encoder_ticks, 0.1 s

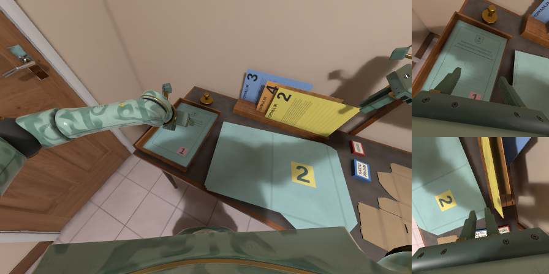R joints 95 79 -79 74 -114 110 -101, 472 -552 260, 14 23 -96, 87 -50 1, 19. L joints 79 34 -86 113 66 -85 -92, 533 75 158, 54 -21 -82, -34 -94 1, 81. Torso joints 307. Base. Head -3 54. Camera 151 -4 572, 58 -3 -81, -5 -100 0
3134,2946,1144,2885,749,3297,904,19,2949,2439,1071,3330,2804,1085,997,81,307,0,0,2048,2015,2667

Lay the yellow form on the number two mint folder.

3138,2879,1135,2763,734,3307,849,19,2949,2439,1071,3330,2805,1086,997,81,307,0,0,2048,2013,2665
